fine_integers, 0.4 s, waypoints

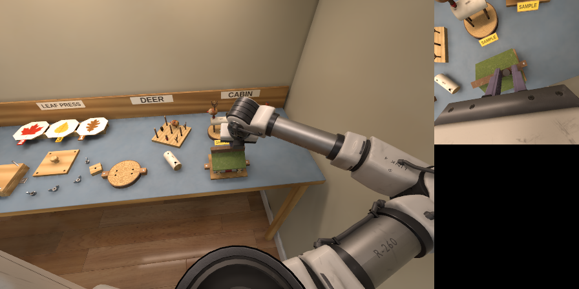R 697 89 132, 42 10 -90, 23 -97 0, 23. Base. Camera 246 23 603, 66 20 -73, 29 -96 0
69704,8916,13212,-29926,-3515,-6814,2253,0,0,0

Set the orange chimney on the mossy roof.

68962,8750,18677,-29928,-3511,-6831,5053,0,1,0
